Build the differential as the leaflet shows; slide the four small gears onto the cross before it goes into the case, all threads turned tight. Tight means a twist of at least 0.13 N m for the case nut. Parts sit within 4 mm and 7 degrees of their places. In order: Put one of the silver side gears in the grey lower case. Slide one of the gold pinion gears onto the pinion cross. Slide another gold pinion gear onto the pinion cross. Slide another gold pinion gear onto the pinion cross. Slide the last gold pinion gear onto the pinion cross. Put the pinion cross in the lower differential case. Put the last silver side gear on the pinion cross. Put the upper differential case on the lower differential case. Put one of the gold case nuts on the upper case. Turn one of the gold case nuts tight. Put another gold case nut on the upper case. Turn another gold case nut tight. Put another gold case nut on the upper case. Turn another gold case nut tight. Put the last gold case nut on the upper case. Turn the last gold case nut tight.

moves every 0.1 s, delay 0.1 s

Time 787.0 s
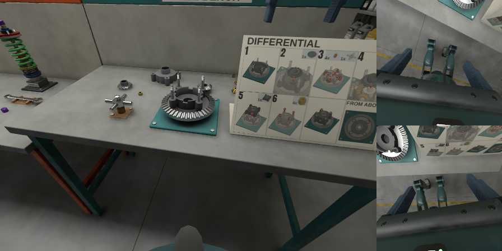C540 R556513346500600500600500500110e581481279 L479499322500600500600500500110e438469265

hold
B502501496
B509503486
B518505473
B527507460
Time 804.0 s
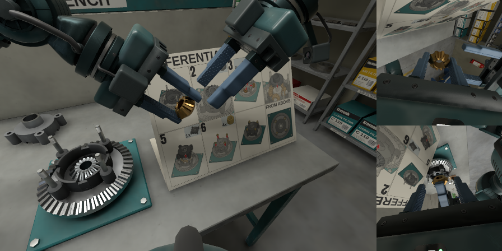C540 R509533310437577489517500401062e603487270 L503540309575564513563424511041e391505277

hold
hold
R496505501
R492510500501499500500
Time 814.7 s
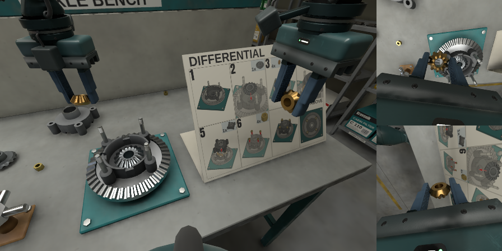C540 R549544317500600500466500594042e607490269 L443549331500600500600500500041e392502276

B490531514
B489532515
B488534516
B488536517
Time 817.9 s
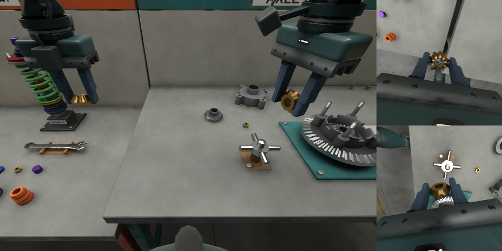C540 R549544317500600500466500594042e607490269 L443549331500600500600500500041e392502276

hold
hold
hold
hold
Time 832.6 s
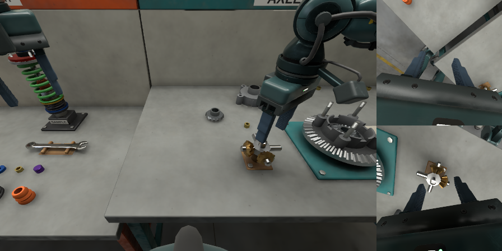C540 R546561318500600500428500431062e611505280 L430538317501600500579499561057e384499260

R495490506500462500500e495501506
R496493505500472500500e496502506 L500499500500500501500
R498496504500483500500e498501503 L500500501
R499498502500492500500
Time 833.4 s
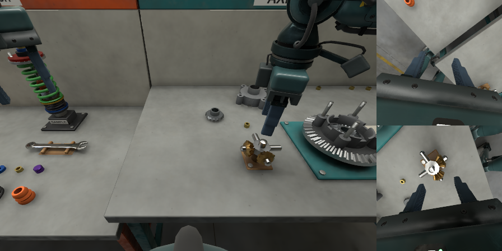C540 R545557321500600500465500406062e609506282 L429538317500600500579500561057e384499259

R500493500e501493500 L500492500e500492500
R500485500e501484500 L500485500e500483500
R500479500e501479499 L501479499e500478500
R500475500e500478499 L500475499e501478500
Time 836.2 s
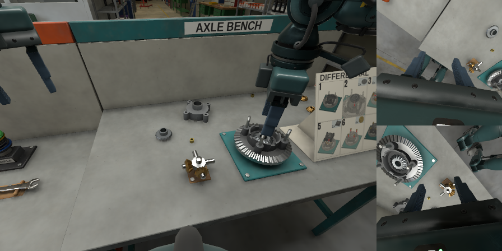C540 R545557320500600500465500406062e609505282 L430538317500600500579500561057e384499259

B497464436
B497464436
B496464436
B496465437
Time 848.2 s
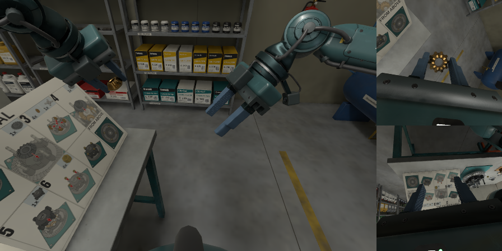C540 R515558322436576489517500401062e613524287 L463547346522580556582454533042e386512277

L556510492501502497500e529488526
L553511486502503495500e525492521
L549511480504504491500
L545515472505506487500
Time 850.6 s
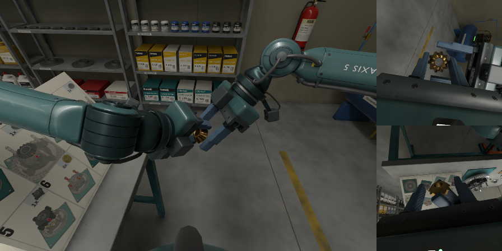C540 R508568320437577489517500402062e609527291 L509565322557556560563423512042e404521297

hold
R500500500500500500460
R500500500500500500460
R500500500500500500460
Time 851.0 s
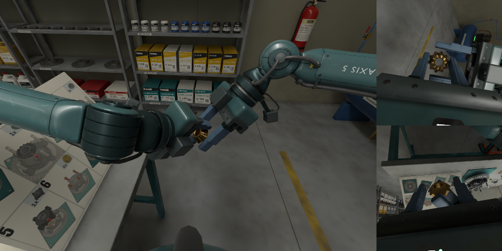C540 R508568320437577489517500402049e609527292 L509565322557556560563423512042e404521297

R500500500500500500460
R500500500500500500460
R500500500500500500490
R500500500500500500490
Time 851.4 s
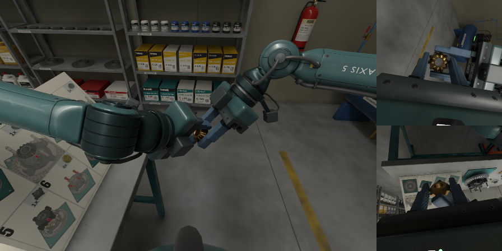C540 R508568320437577489517500402042e609527292 L509565322557556560563423512042e404521297

R500500500500500499490
hold
hold
hold
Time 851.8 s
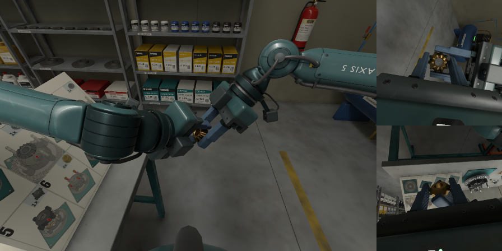C540 R508568320438577489517500402042e608526292 L509565322558556560563423512042e404521297

hold
L500500500500500501516
hold
hold
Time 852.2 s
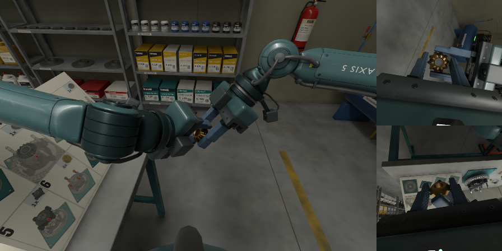C540 R508568320438578489517500402042e608526292 L509565322557557560563424512054e404521297

hold
hold
hold
hold
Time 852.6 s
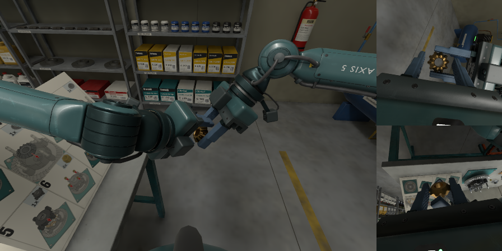C540 R508568320438578489517500402042e608526292 L509565322557557560564424512058e404521297

hold
hold
hold
hold
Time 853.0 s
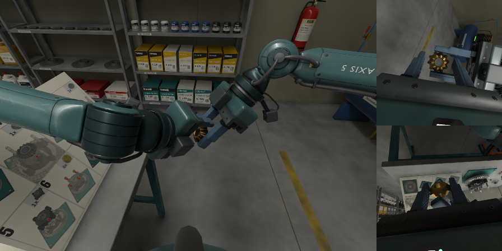C540 R508568320438578489517500402042e608526292 L509565322557557560564424512058e404521297

R502501500 L499499499
R510506501500499499500 L494495495e494493494
R520511501501495497500 L489489491
R530508499504484489500 L483485492495497504500
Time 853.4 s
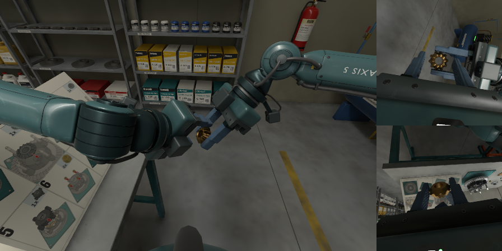C540 R511570320439578488519500402042e609527291 L508563320557556560563424511058e403520296

R537502498507474480500e491484504 L478484498489493508500
R537498499510471478500e488479505 L479488513482488513500e503481495
R536497499512471479500e491482502 L481493525475486517500e519486507
R536497501514470480500e495484499 L482494528470485519500e528485512
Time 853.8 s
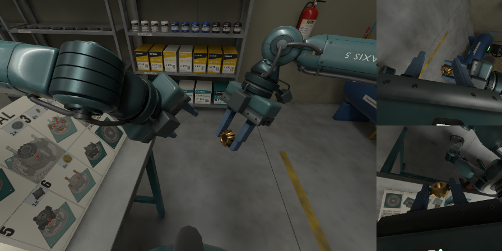C540 R528571320473595482558501419042e607521291 L498557324536579549572443540058e403510292

R537495502517469481500e501485494 L479492528468483519500
R531495502515473486500e505489491 L476490523470480516500
R521496502511482491500 L472490519474476511500
R511498501507490495500 L467491514480470507500e511492500
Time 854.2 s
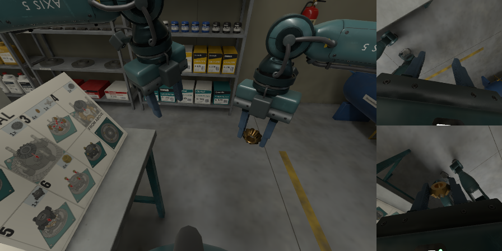C540 R541569320498600498585500447042e609517288 L487553335505599513562487577058e416506297

L463492509486465503500e497492494
R500499500 L460492504493460501500e483494489
L457494500498457500500e474495483
L455494497500454500500
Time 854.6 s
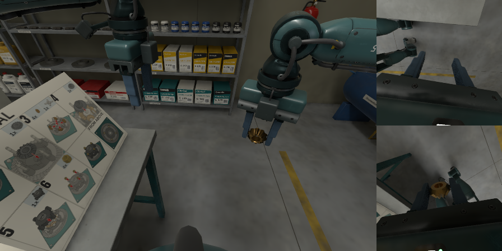C540 R542569320500600500587500450042e609516287 L470549337500600500508500600058e410503292

L455494496500454500500
L455494497500454500500
L455494497500454501500
L455494497500454501500e478497478
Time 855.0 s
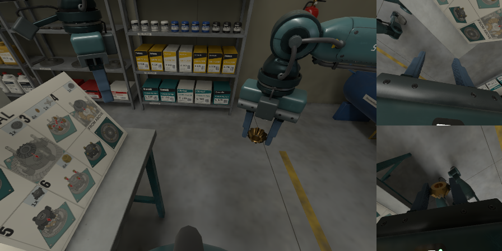C540 R542569320500600500586500450042e609516288 L450547336500600500441500580058e397502283

L456494497500454500500e480498477
L456494497500454500500e482501479
L455494497500454501500e483503480
L455493497500454501500e484503481
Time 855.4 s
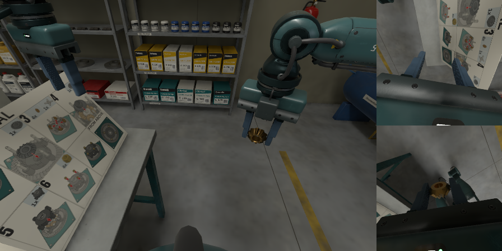C540 R542569320500600500586500450042e609516288 L432544334501600500405501531058e391502275

L455494497500454501500e485507484
L455495497500454501500e487507485
L455494497500454500500
L456494497500454500500
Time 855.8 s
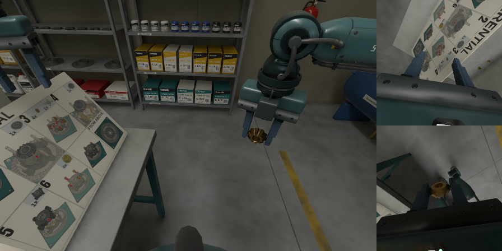C540 R542569320500600500586500450042e609516288 L410541333501600500412501453058e383506265

L456494497500454501500
L458499498499456500500
L461507498499459499500e494504492
L466519499499463499500
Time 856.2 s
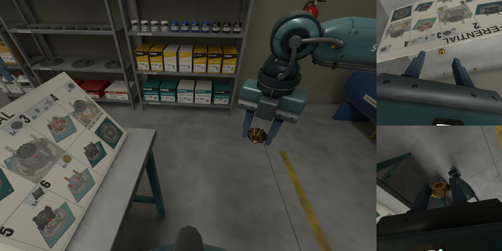C540 R542569320500600500586500450042e609516288 L391541332502600499461500408058e379508261

L472531500499468498500
L477544501499471496500e487527494
L480552502500473495500e486534493
L482556502501475494500e487534492
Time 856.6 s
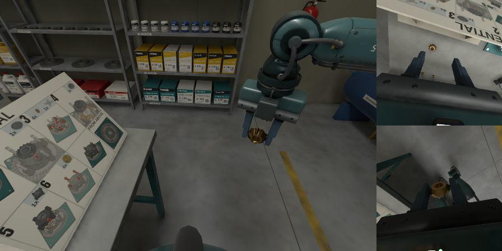C540 R542569320500600500586500450042e609516288 L380559332508600500506500400058e374519258

L483556502502476494500e489531490
L483556502502476495500
L482556503502476495500
L482556503503476495500
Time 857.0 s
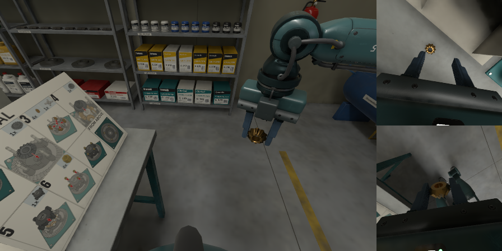C540 R542569320500600500586500450042e609516288 L372585334516599507543500410058e370530255

L482555503504476495500
L486550503503480496500
L494540504502488498500
L499526504501495499500
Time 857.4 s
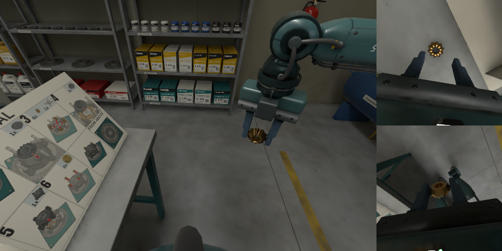C540 R542569320500600500586500450042e609516288 L366607335518597516567500426058e370536254

hold
L500501500
hold
hold
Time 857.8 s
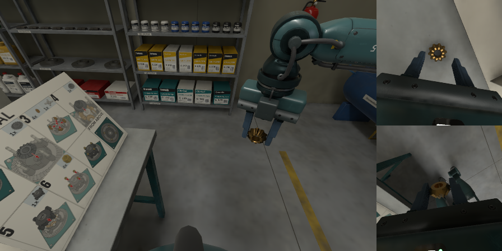C540 R542569320500600500586500450042e609516288 L366609336518597516568500427058e370536255

hold
hold
L502508504500500501500
L503516508e502508510
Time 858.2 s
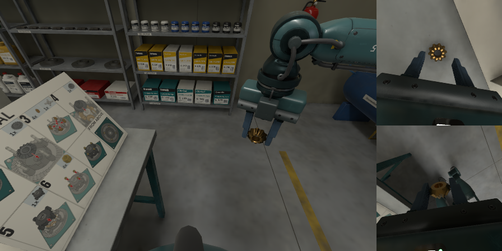C540 R542569320500600500586500450042e609516288 L367611336518597517568500427058e370536256

L503518507e503508509
L503515503
L502508502
hold
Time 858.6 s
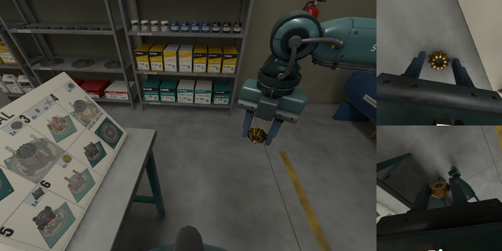C540 R542569320500600500586500450042e609516288 L368617338517597516568500427058e371539259

L500500500
L500499500500500500460
L500499500500500500460
L500500500500500500460
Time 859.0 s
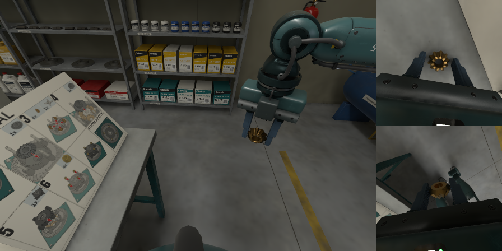C540 R542569320500600500586500450042e609516288 L368617338517597516568500427046e371538259

L500500500500500500460
L500500500500500500490
L500500500500500500490
L500500500500500500490
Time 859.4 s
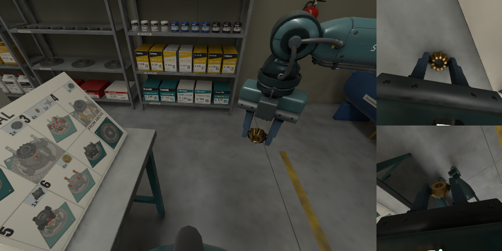C540 R542569320500600500586500450042e609516288 L368617338517597516568500426042e371538259

hold
hold
hold
hold
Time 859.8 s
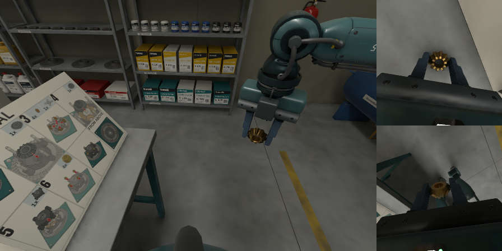C540 R542569320500600500586500450042e609516288 L368617338517597516568500426042e371538259

hold
hold
hold
hold
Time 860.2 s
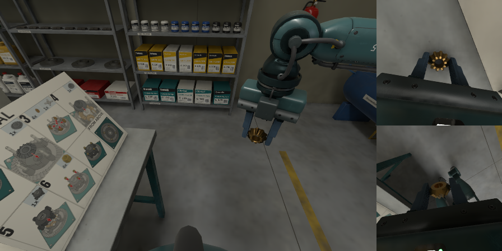C540 R542569320500600500586500450042e609516288 L368617338517597516568500426042e371538259

hold
L498490498
L496477496500502501500
L497462493497509504500
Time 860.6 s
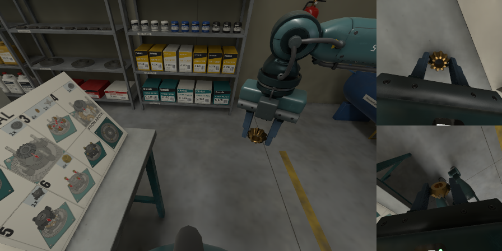C540 R542569320500600500586500450042e609516288 L367612337517597516567501426042e371538257

L500451490494516507500
L502445490493522510500
L503445490494526511500
L507445491496531510500
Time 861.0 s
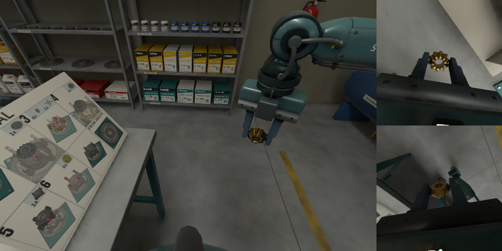C540 R542569320500600500586500450042e609516288 L367589333506600504540501409042e370533256

L511448492497535507500
L515449492498540504500e502485500
L517451492499543501500
L518452492500543500500
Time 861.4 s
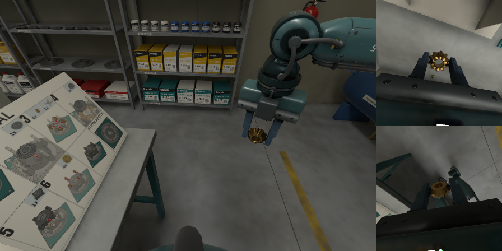C540 R542569320500600500586500450042e609516288 L373567329500600501483501402042e371527255

L519452493500544500500
L520454493499544500500
L521457493499544500500
L524464493500543499500e506483505
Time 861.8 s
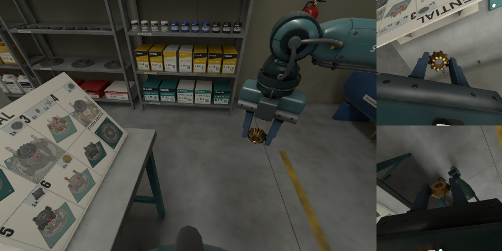C540 R542569320500600500586500450042e609516288 L382546326500600500424500434042e373522257

L528471493500544499500e506482502
L532481493500544500500e505487502
L536491493500544500500e503493503
L539498493500544499500e503496505
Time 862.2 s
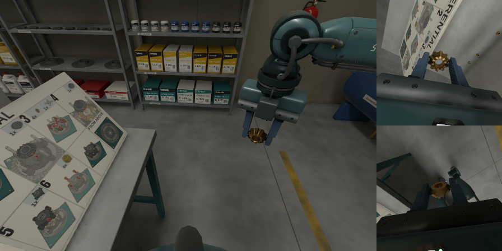C540 R542569320500600500586500450042e609516288 L394538323500600500401500488042e375516258

L540502494499544499500e504496506
L540503494499543500500
L537502495500539499500
L527502496500529499500
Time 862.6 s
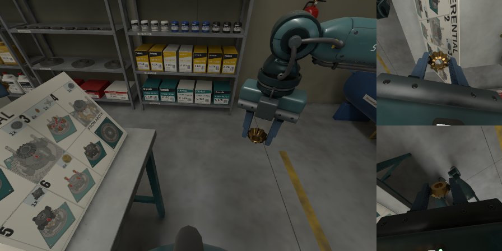C540 R542569320500600500586500450042e609516288 L412538320500600500415500552042e376514261

L516501497500518499500
L508500499500508499500
L502500500500502500500
L500500500
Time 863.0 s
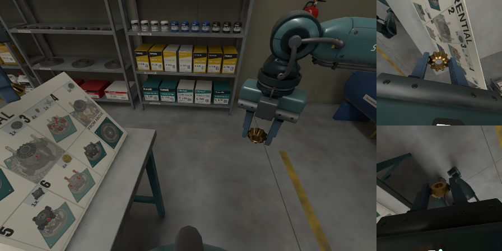C540 R542569320500600500586500450042e609516288 L418539319501600500430501571042e378514263

hold
hold
B498498500
B492493500
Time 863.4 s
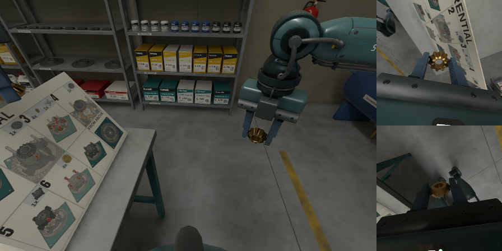C540 R542569320500600500586500450042e609516287 L418539319500600499429501571042e378514263

B483485500
B474477500
B470473500
B471473500
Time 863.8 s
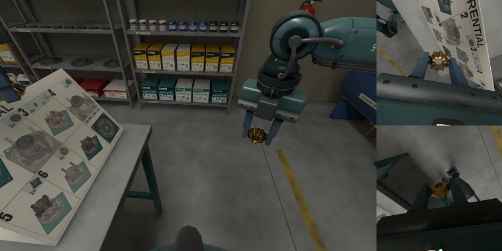C540 R542569320500600500586500450042e609516288 L418539319500600500429501571042e378514263

B476478500
B483485500
hold
B500500502
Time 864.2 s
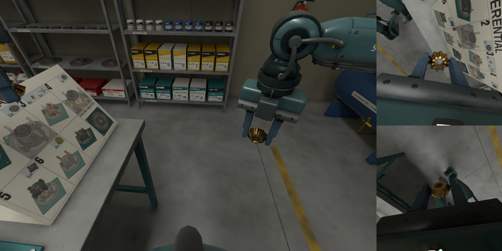C539 R542569321500600501586500450042e609516288 L418538319500600500429500571042e377514264

B501503508
B500503514
B499503519
R500499500 B499504525
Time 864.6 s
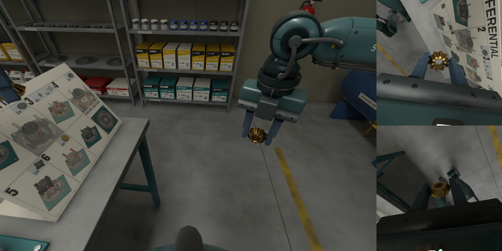C540 R542569320500600500586500450042e609516288 L418539319500600500429501571042e378514264

B498505531
B498505535
B497506541
B497507546
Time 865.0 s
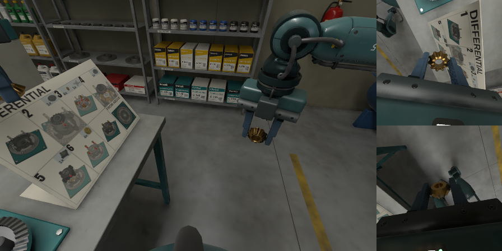C540 R542569321500600500586500450042e611516286 L418539319500600500429501571042e379514266

B497508550
B497509554
B497509559
B497510563
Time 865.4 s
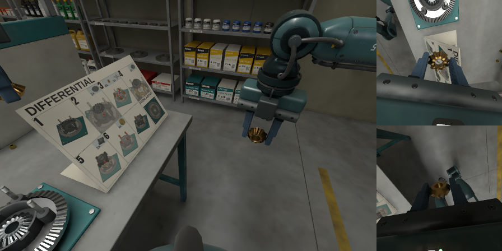C540 R542569321500600500586500450042e609516288 L418539319500600500429501571042e378514263

B497510567
B496511570
B496511572
B496512576
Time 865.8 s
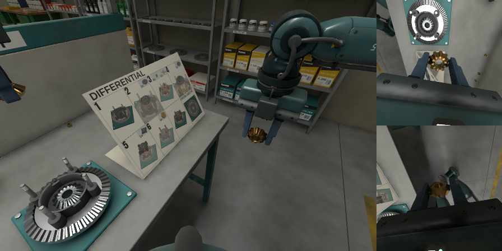C540 R542569321500600500586500450042e609516288 L418539319500600500429501571042e378514263

B495512578
B495513579
B496513580
B496513582
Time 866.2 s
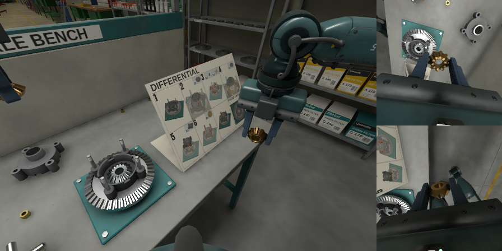C540 R542569321500600500586500450042e609516288 L418539319501600500429501571042e378514263

B495513584
B495513584
B495513583
B495513584
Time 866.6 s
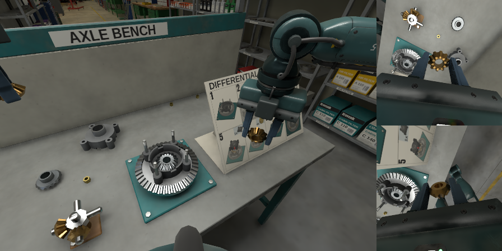C540 R542569321500600500586500450042e609516288 L418539319501600500429501571042e378514263

B495513584
B495513582
B495512579
B496512578
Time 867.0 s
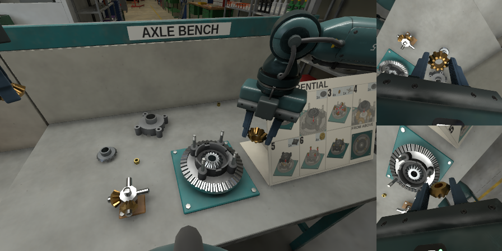C540 R542569320500600500586500450042e609516288 L418539319501600500429501571042e378514263

B496512577
B496511572
B496511570
B496511567
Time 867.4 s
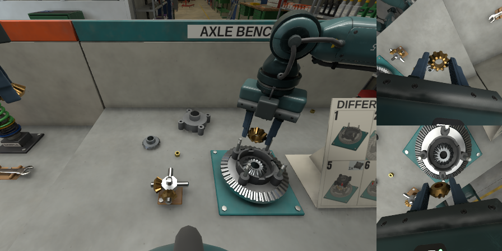C540 R542569321500600500586500450042e609516288 L418539319501600500429501571042e378514263

B497510564
B497509560
B497509555
B497508550
